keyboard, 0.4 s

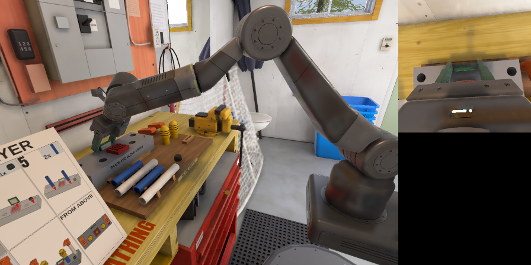R -321 291 611, -52 82 24, 41 -1 91, 60. Base. Camera 376, -1 39 92, 100 3 0

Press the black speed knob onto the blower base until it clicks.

> d1 r18 k1
